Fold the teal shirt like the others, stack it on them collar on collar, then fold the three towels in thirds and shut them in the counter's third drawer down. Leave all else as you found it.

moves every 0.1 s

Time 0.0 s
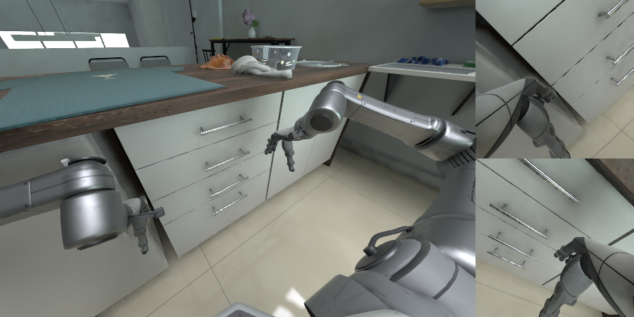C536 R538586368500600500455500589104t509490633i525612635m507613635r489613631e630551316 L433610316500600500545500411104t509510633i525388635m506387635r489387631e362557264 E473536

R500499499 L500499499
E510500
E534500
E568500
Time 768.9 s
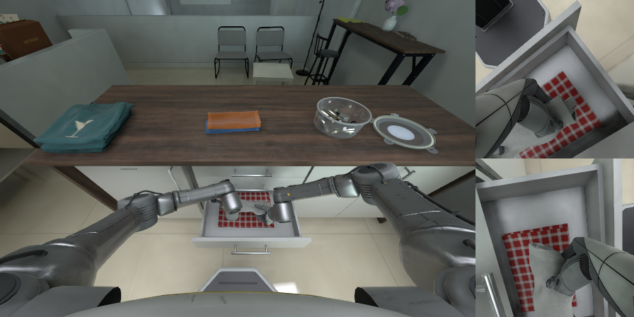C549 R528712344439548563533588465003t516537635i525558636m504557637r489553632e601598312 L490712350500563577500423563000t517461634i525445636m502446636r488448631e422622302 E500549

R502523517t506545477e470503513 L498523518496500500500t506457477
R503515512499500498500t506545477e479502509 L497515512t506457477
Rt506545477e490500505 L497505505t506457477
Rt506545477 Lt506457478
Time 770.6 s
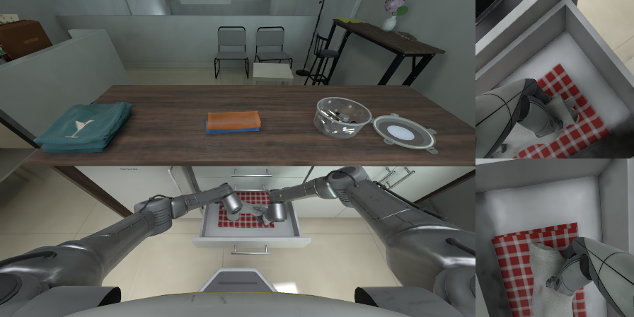C549 R528727348440551561535586463003t516538635i525558637m504557637r489553632e586605314 L491727353500565576500424565000t517461634i525445636m502446636r488449631e433626300 E500549

R497506492t506544477e491504500 L497506493499500500500t506457477
R497505492t506544477e493504500 L497504493499500500500t506457477
R498504492t506544477 L497504493498500500500t506457477
R498504492499500499500t506544477 L498504492t506457477
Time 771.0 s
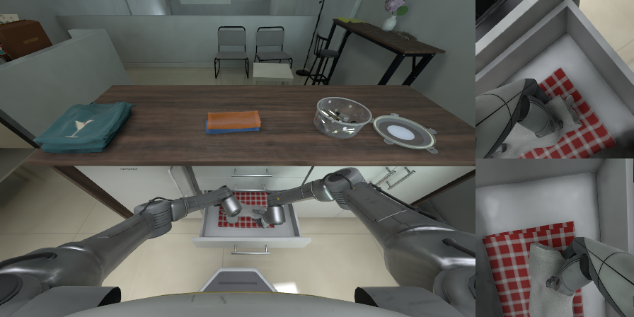C549 R526730345441553561537585462003t516538635i525558637m504557637r489553632e585607313 L489730350500567574500426567000t517461634i525445636m502446636r488449631e433627298 E500549

R498504492t506544477 L498504492499500500500t506457477
R498503492t506544477 L498504493499500500500t506457477
R499501494500500499500t506544477 L498502495t506457477
R500500497t506544477 L499500497499500500500t506457477
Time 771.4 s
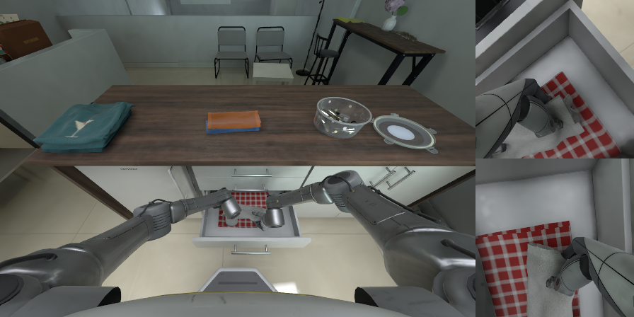C549 R526732342441554560538584462003t516538635i525558637m504557637r489553632e584609312 L489732348500568574500426568000t517461634i525445636m502446636r488449631e432628297 E500549

Rt506544477 L499499499t506457477
Rt506544477 Lt506457477
Rt506544477 Lt506457477
Rt506544477 Lt506457477
Rt506544477 Lt506457477
R501499499t506544477 Lt506457477
Rt506544477 Lt506457477
Rt506544477 Lt506457477
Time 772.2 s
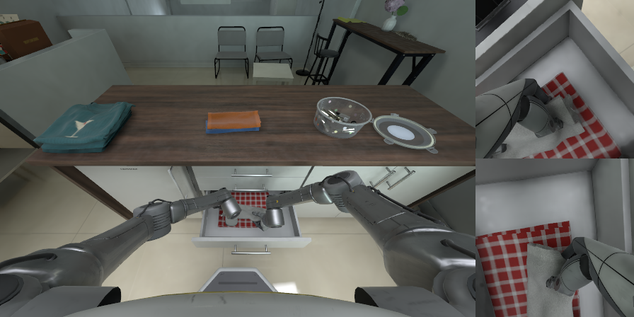C549 R526732342441554560538584461003t516538635i525558637m504557637r489553632e584609312 L489732347500568573500427568000t517461634i525445636m502446636r488449631e432628297 E500549

Rt506544477 Lt506457477
Rt506544477 Lt506457477
Rt506544477e501502498 Lt506457477
Rt506544477e508507491 Lt506457477
Rt506544477e514512484 Lt506457477
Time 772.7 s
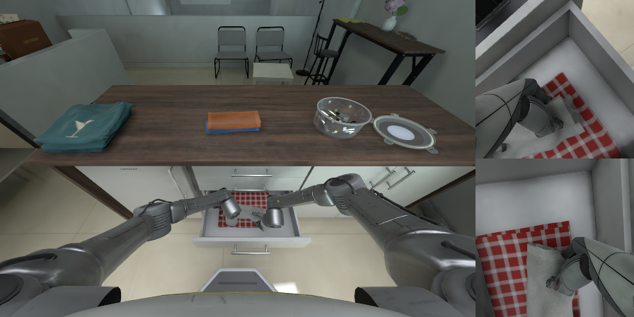C549 R526732342442554560538584461003t516538635i525558637m504557637r489553632e586610310 L489732347500568573500427568000t517461634i525445636m502446636r488449631e432628297 E500549

Rt506544477e517515480 Lt506457477
Rt506544477e516516478 Lt506457477
Rt506544477e515517476 Lt506458477
Rt506543478r500499500e512516476 Lt506457477
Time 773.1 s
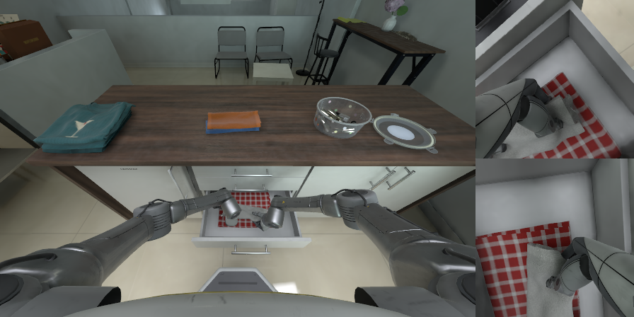C549 R526732342442555560538584461003t516538635i525558637m504557637r489553632e592616301 L489732347500568573500427568000t517461634i525445636m502446636r488449631e432628297 E500549

R501498499t504532486i497483492m502491494r500505500 Lt506458478
R502498499500500500500t500507496i500503498m502508497r500511500 Lt506458478
R501497499t498489499i500516500m502518498r500524501 Lt506458478
R502497499500500499500t498485500i500519500m501517499r500519500 Lt506458478
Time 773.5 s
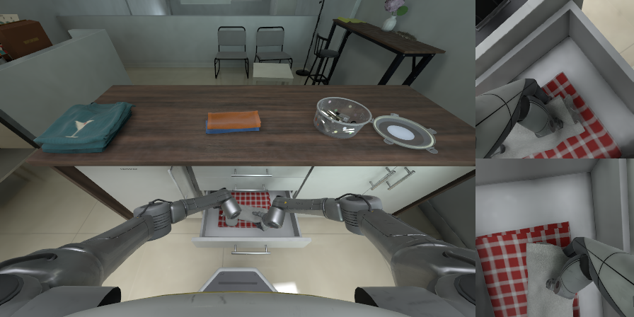C549 R526731342442555560538584461020t516533634i525568636m506569635r489570633e594618298 L489732348500568573500427568000t517461634i525445636m502446636r488449631e432628297 E500549

Rt498485500i499517499m500514499r500512499 Lt506458478
R500497499t499493500i500507499m500505500 Lt506458477
R500497499499500499500t500499500i500500499m500503500 Lt506458477
Ri500497500 Lt506458478
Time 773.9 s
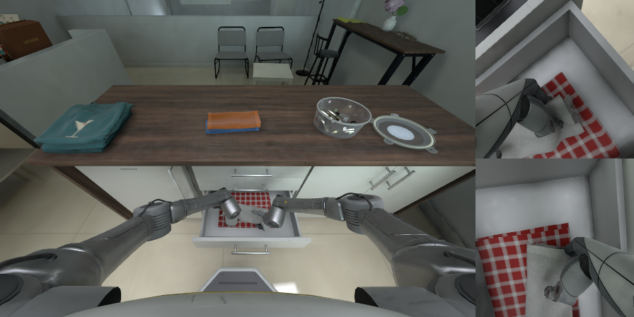C549 R527731342442556559539583460038t514523634i525578635m506577635r489577631e595618298 L489732348500568573500427568000t517461634i525445636m502446636r488449631e432628297 E500549

R500498499t500502500 Lt506458478
R502498498 Lt506458478
R507497498499498498500 Lt506458478
R513498499498495497500m500500501 Lt506458478
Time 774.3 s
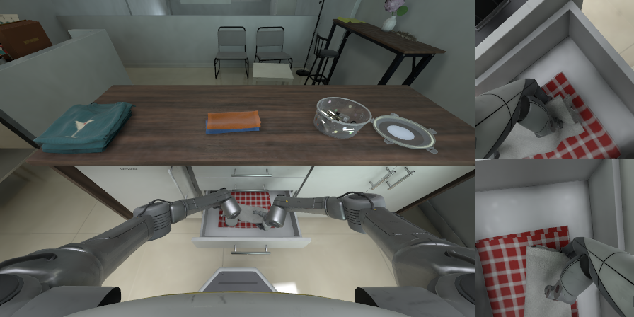C549 R529730341442558558541582460036t514525634i525577635m507578635r489577631e596617299 L489732348500568573500427568000t517461634i525445636m502446636r488449631e432628297 E500549

R516498500497493497500m500499500 Lt506458478
R517499499497493497500 Lt506458477
R516498499497493497500 Lt506458477
R517498498497493497500 Lt506458478
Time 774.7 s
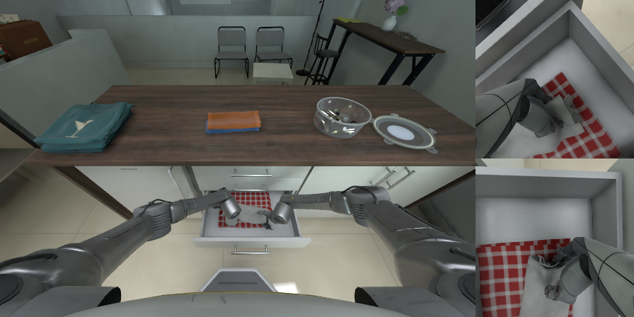C549 R536730341439563549549578461036t514525634i524577635m506577635r489577631e598612302 L489732348500568573500427568000t517461634i525445636m502446636r488449631e432628297 E500549

R517498499498493497500 Lt506458478
R516498499498493497500 Lt506458478
R515498499497493496500 Lt506458478
R514497499497493496500 Lt506458478
